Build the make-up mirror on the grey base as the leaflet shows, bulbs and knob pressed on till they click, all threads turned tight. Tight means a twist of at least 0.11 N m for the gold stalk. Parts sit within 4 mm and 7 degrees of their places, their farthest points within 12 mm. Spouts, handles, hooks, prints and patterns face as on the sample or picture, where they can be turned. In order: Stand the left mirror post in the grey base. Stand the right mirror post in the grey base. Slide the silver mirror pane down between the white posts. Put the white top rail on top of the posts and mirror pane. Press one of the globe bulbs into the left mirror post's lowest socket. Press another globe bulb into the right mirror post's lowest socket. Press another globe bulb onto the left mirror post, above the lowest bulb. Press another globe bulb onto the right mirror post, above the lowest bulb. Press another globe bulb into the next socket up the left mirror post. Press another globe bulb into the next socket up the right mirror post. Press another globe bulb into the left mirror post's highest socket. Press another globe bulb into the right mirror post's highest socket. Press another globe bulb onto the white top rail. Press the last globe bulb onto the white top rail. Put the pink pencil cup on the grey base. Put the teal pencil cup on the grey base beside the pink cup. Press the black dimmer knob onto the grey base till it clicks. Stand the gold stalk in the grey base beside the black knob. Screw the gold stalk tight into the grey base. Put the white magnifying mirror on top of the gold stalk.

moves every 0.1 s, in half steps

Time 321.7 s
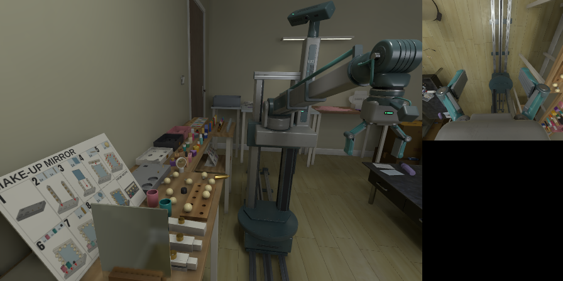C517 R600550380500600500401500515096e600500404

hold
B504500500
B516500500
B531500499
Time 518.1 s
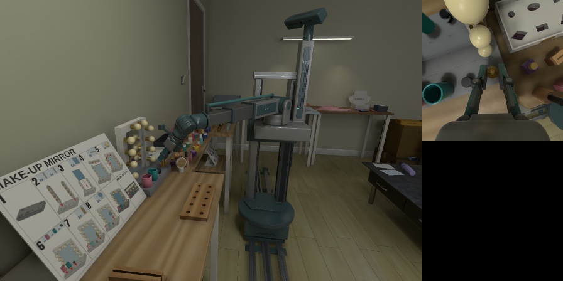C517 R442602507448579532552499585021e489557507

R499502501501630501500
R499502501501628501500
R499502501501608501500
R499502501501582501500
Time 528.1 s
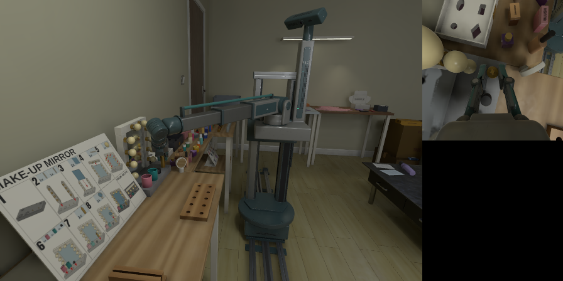C517 R441603507494579561599499510020e464557489

hold
hold
hold
R500500503500500500510
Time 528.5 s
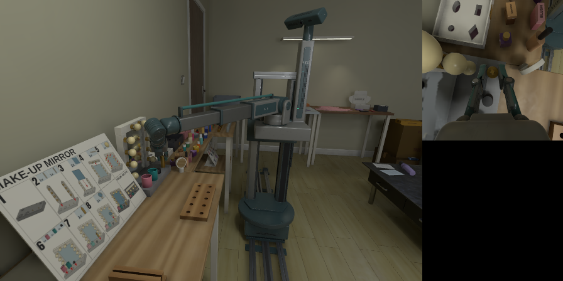C517 R441603507496579562600499507020e462557489

R500500503500500500508
hold
hold
R500500500500498500500
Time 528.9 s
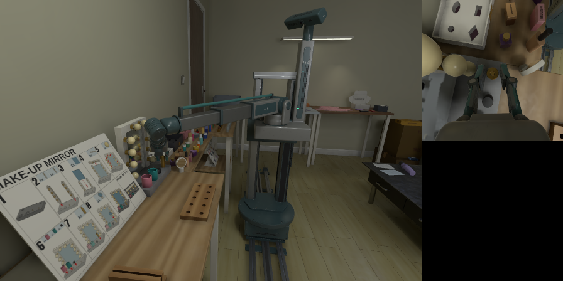C517 R441603508496579562600500507029e462557490

R500500500500486500500
R500500500500468500500
R501500499500436500500
R503500500500406500500
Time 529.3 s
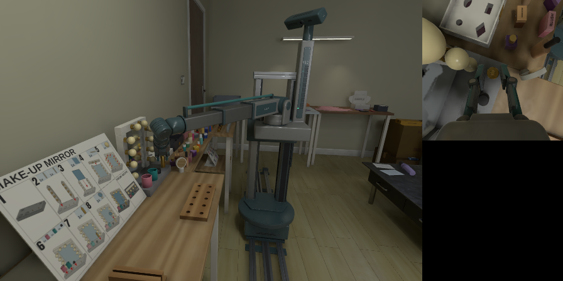C517 R441603507482579559595499530029e467557491

R503500500500386500500
R501498501500376500500
R501498501499372501500
R501500501499370501500
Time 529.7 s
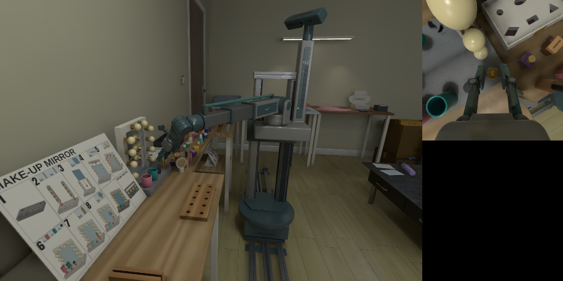C517 R441603508448579532552499585029e486557504

R501500501499372501500
R501500501499374501500
R501498501499382501500
R501498501499390501500
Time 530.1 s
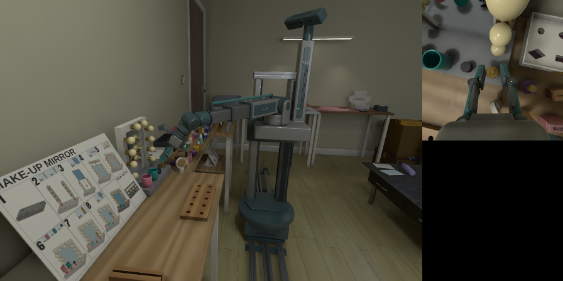C517 R442603508440579490482499598029e495557527

R499498501499396501500
R499498501499400501500
R497498503499400501500
R499498501499412501500
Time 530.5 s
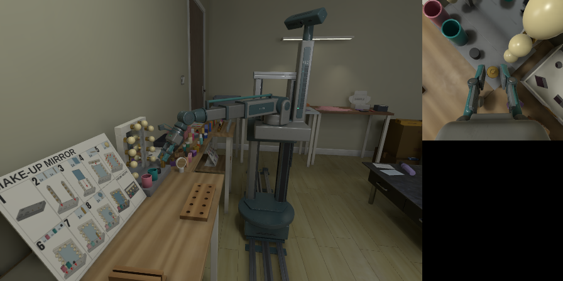C517 R442603508456579458431500572029e489557544

R499498501499428501471
R500500500500452500500
hold
R500500500
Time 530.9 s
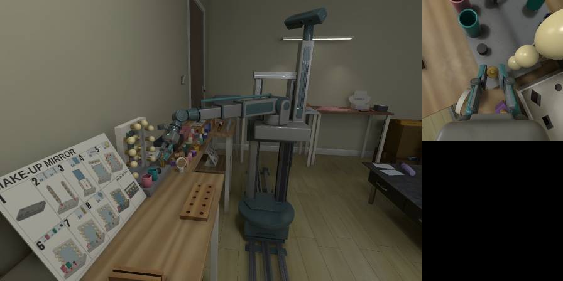C517 R441602508469579447414500551021e481557551

R500500500500498500500
hold
hold
R500500500500512500500
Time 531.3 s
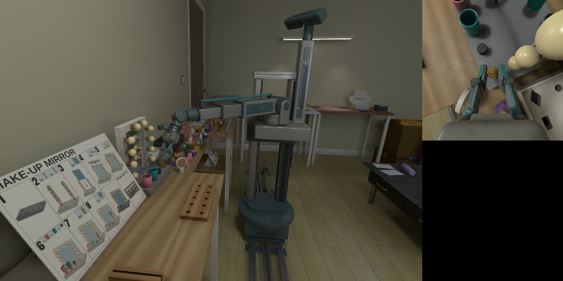C517 R441602508469579447414500551021e481557551

R501500499500528500500
R501502499500552500500
R501502499500574500500
R501502499500590500500
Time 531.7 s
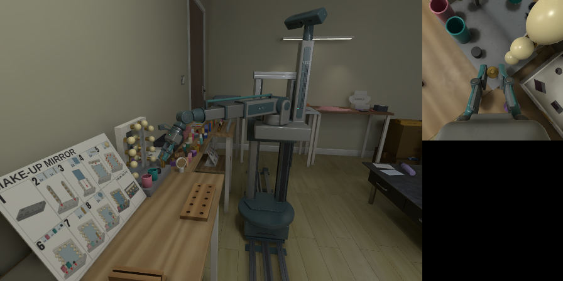C517 R442602508453579460434499575021e487557546

R500502497500596500500
R500502497499598499500
R499502499499604499500
R499502499499612499500
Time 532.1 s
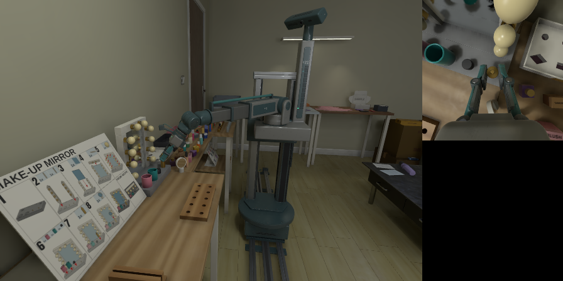C517 R442602508439579493487499599021e495557531

R499502499500620500500
R499502499499626501500
R497502500499628501500
R497502500499630501500
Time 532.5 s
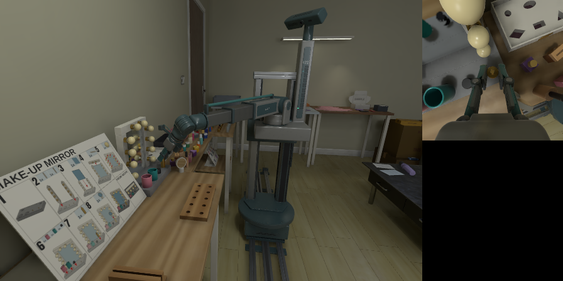C517 R442602507450579535557499582021e490557508

R497502500500630500500
R497502503500628500500
R497502503501612501500
R499502501501588501500
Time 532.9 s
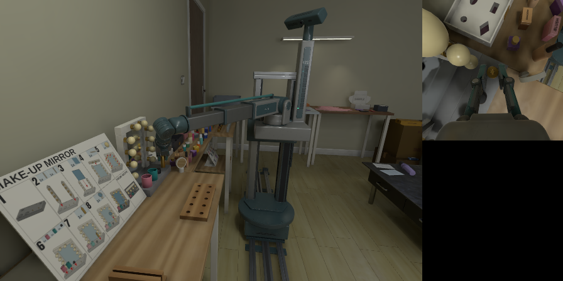C517 R441602507485579560597499525021e470557491

R500502503501558501510
R500502503501530501508
hold
hold
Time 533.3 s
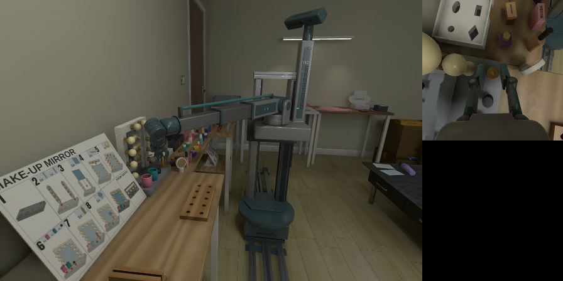C517 R441603508496578562600500507029e462558489

hold
hold
R500500500500492500500
R500500500499476499500
R500500500499448499500
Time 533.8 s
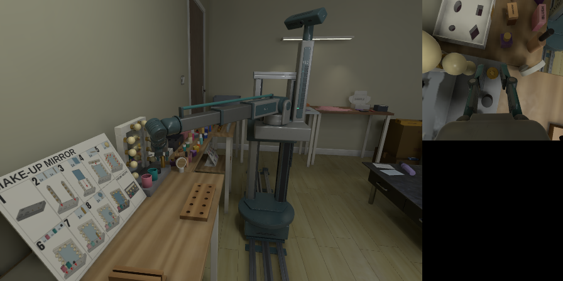C517 R441603507493579562599500511029e463558490

R501498501500418500500
R501498501500392500500
R503498500500378500500
R503498500499372501500
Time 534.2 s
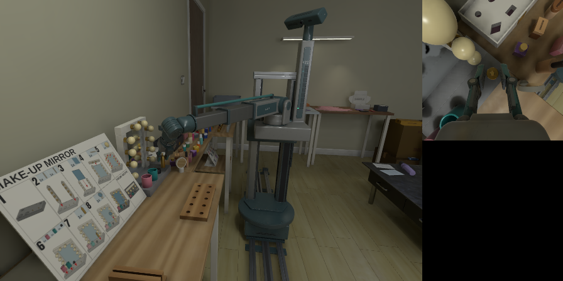C517 R441603508463579549578499562029e480557498

R503500500499370501500
R501500501499372501500
R501500501499374501500
R501498501499378501500
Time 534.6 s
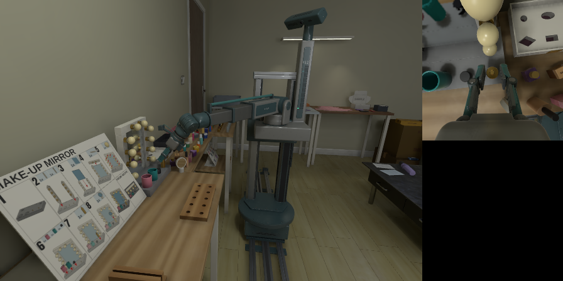C517 R442603508440579510515499599029e494557519

R500498503499386501500
R499498501499394501500
R499498501499400501500
R499498501499400501500
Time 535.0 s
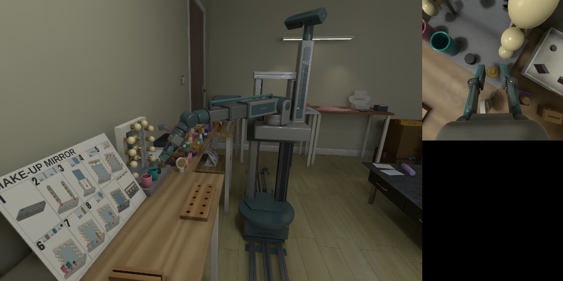C517 R442603508446579471452500588029e492557539

R499498501499406501500
R499498501499422501500
R499500499499442501471
R500500500
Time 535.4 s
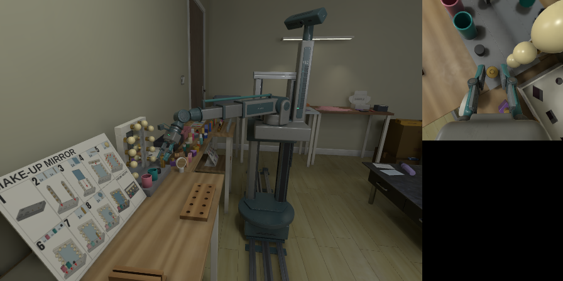C517 R442602508465579449417500556029e483557550

R500500500500484500500
hold
hold
hold
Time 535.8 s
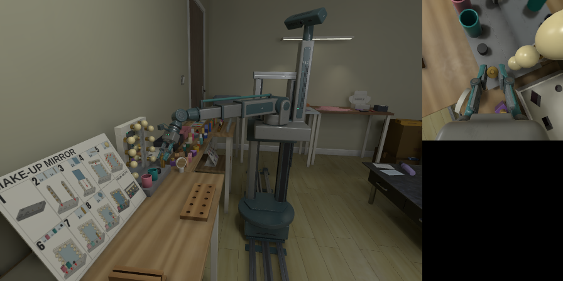C517 R441602508469579447414500550021e481557551

hold
hold
R500500500500506500500
R500500500500522500500
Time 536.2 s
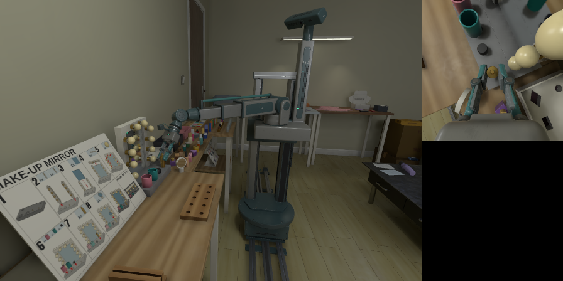C517 R441602508469579447414500551020e481557551

R501500499500542500500
R501500499500566500500
R501502499500584500500
R501502499500594500500
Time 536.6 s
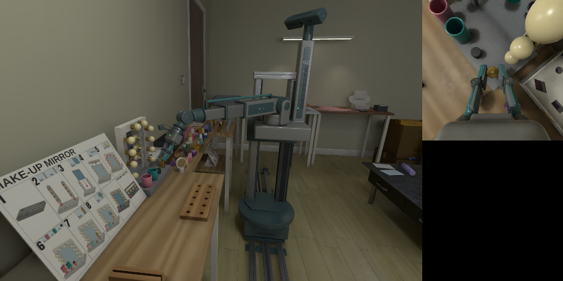C517 R442602508453579460435500576020e489557545

R500502497500598500500
R500502497500600500500
R499502499500608500500
R499502499500616500500
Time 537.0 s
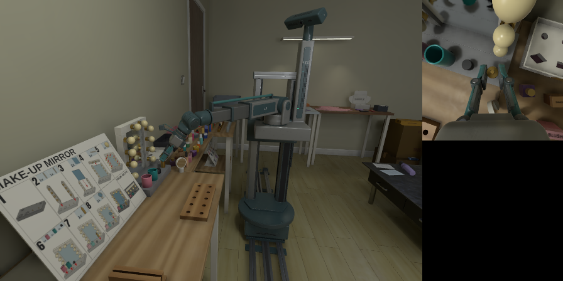C517 R442602508439579493489500599020e495557528

R499502499500624500500
R497502500500628500500
R497502500500630500500
R497502500500630500500
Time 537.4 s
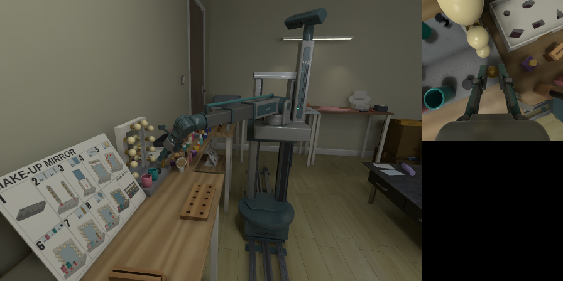C517 R442602507450579536558500581020e487557505

R499502501500628500500
R499502501500620500500
R499502501500598500500
R499502501500570500500
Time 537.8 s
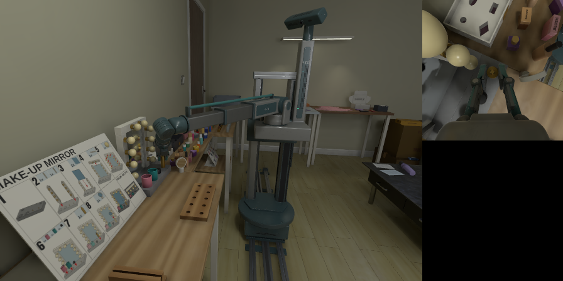C517 R441603507485579560597500524020e467557490

R500502503500540500500
hold
hold
hold
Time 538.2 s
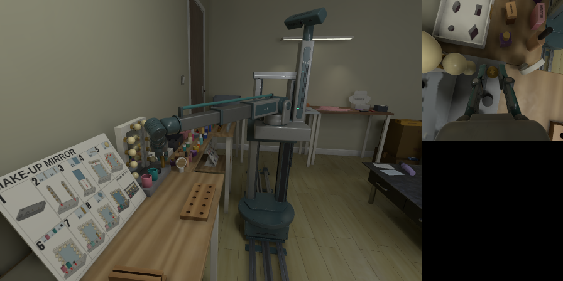C517 R441603507496579562600500507020e462557489

R500500503500500500510
R500500503500500500508
hold
hold
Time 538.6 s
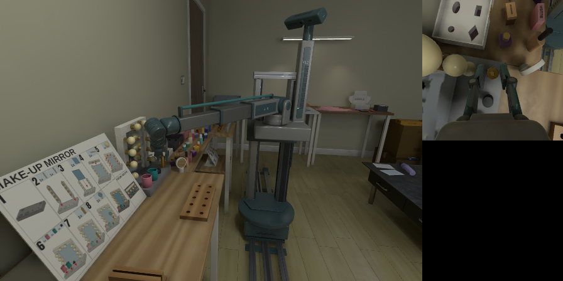C517 R441603508496579562600500507029e462557490

hold
R500502500500490500500
R500500500500474500500
R501500499500446500500
R503500500500414500500
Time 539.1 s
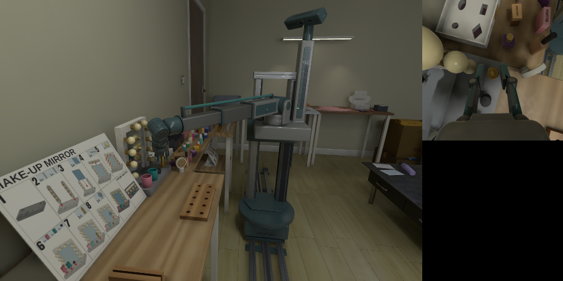C517 R441603507488579560598500520029e466557490

R501500501500390500500
R501498501500378500500
R503498500500372500500
R503498500500370500500
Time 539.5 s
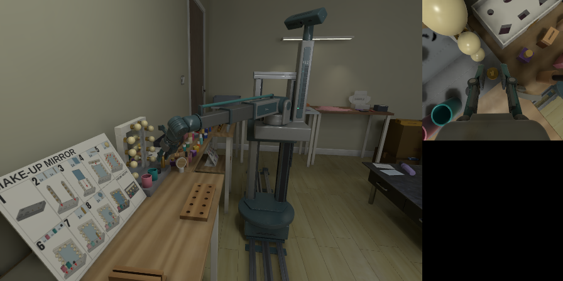C517 R441603508454579540564499577029e485557503

R501500501499370501500
R501498501499374501500
R501498501499380501500
R500498503499388501500
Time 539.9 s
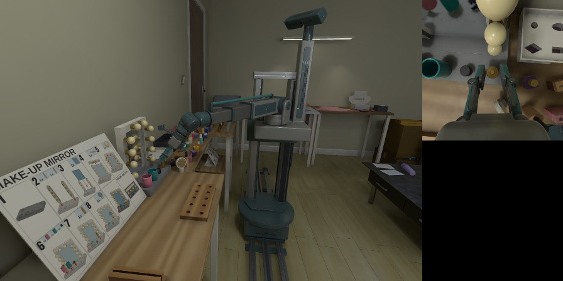C517 R442603508439579498495499600029e495557526

R499498501499394501500
R499500501499398501500
R499500501499400501500
R499498501499408501500
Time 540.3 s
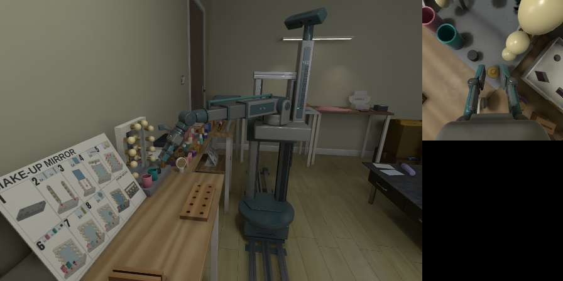C517 R442603508452579463439500579029e490557543

R499498501499424501500
R500498500499446501471
R500500500500468500500
R500500500500486500500
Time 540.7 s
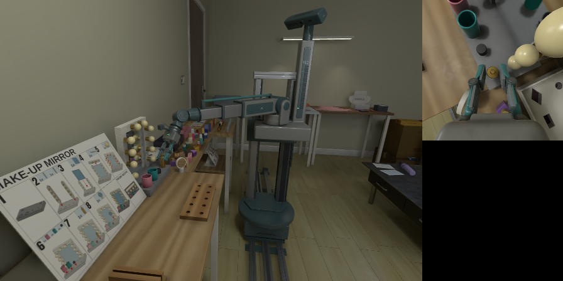C517 R442602508467579447415499552023e481557551

hold
hold
hold
R500500500500508500500
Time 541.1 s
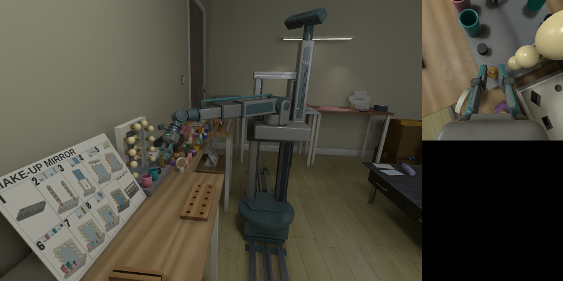C517 R441602508469579447414500550021e481557551

R500500500500522500500
R501500499500544500500
R501502499500568500500
R501502499500586500500
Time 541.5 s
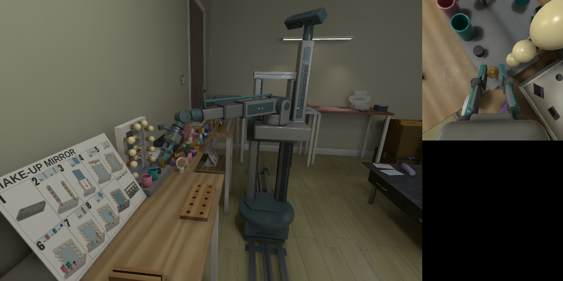C517 R442602508458579455427499568021e487557547

R501502499499594499500
R500502497499598499500
R499502499499602499500
R499502499499610499500
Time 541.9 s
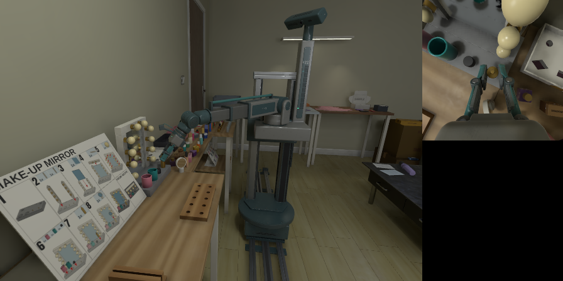C517 R442602508440579485475499597021e495557532

R499502499499618499500
R499502499500624500500
R497502500500628500500
R497502500499630501500
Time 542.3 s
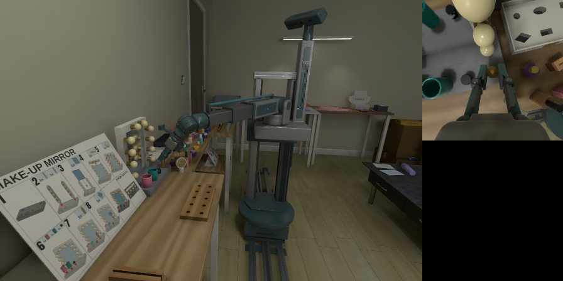C517 R442602507445579527544499590021e490557509

R497502500499630501500
R499502501500628500500
R499502501501618501500
R499502501501594501500
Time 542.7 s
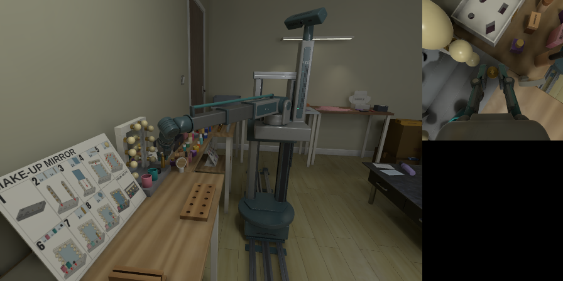C517 R441602507478579557593499536021e471557492

R499502501501566501510
R500502503500538500508
hold
hold
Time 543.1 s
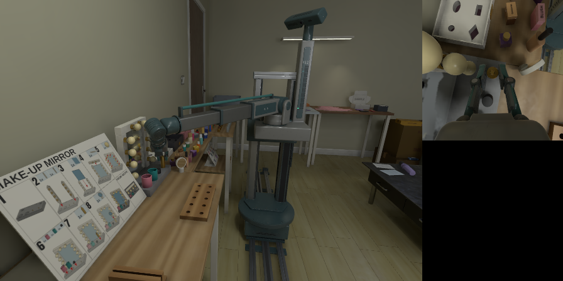C517 R441603507496579562600499507027e461557489

hold
hold
R499500499500494500500
R500500500500480500500
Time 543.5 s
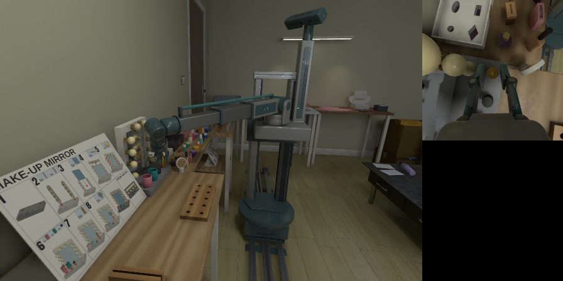C517 R441603508496579562600499507029e462557490

R500500500500458500500
R501500501500428500500
R501498501500400500500
R501498501500382500500
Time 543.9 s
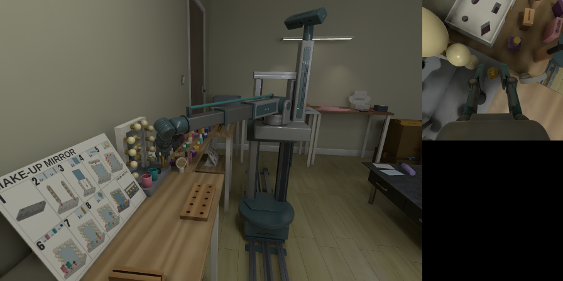C517 R441603508475579556591499542029e473557493

R503498500499374501500
R503498500499370501500
R503498500499370501500
R501498501499372501500
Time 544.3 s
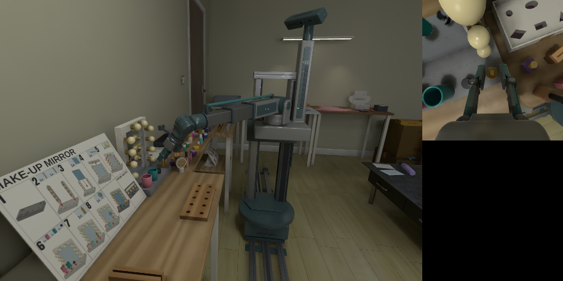C517 R441603508444579524538499592029e491557512

R501500501499376501500
R500500503499384501500
R499498501499392501500
R499498501499398501500
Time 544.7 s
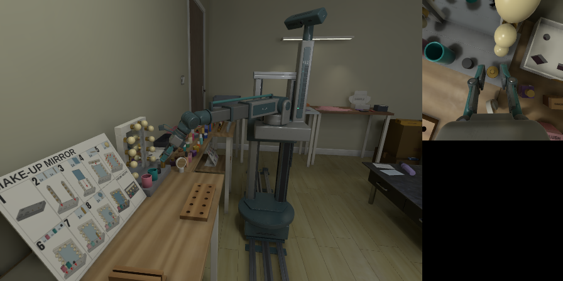C517 R442603508442579482470500595029e494557534

R499498501499400501500
R499498501499404501500
R499498501499416501500
R499500501499434501471
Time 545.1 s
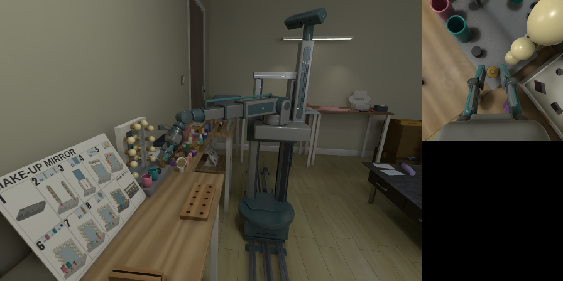C517 R442603508460579454424500565029e485557548

R500500500499460501500
hold
R500500500
hold
